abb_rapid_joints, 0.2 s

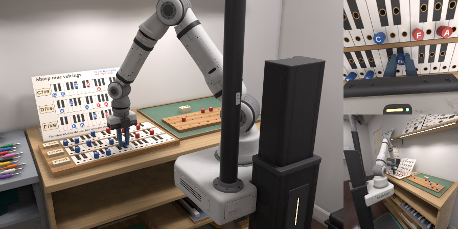R joints -38 30 117 0 34 36, 428 285 40, -1 -1 -100, 3 -100 1, 17. Torso joints 495. Base. Camera -757 701 586, 83 -45 -33, -48 -88 -2
MoveAbsJ [-37.7,30.1,116.6,0.2,33.9,35.9], vmax, fine, tool0;
g_MoveTo 17.3;
Set_torso [494.7];
Set_base [0.0,0.0,0.0];

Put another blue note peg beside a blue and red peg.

g_MoveTo 27.3;
